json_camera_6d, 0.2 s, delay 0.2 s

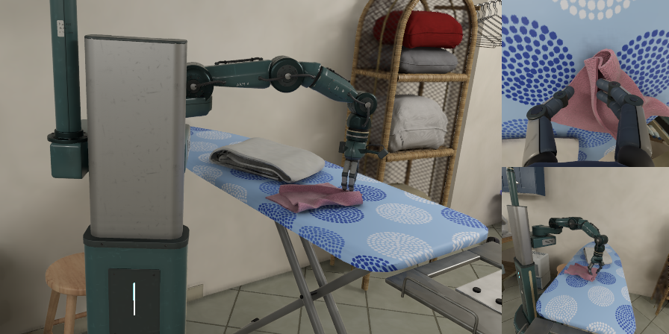R 277 49 1423, -10 97 21, -40 15 -90, 30, tips 0 -22 122, 10 21 123, -10 22 123. Camera 1385, 6 -96 -29
{"arm": {"position": [0.277, 0.049, 1.423], "rotation": [0.911, 0.172, -0.374, -0.400, 0.151, -0.904], "gripper": 0.030, "thumb": [0.000, -0.022, 0.122], "index": [0.010, 0.021, 0.123], "middle": [-0.010, 0.022, 0.123]}}

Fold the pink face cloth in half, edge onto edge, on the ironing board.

{"arm": {"position": [0.279, 0.064, 1.433], "rotation": [0.911, 0.171, -0.375, -0.401, 0.152, -0.904], "gripper": 0.030, "thumb": [0.000, -0.022, 0.122], "index": [0.010, 0.022, 0.123], "middle": [-0.010, 0.022, 0.123]}}
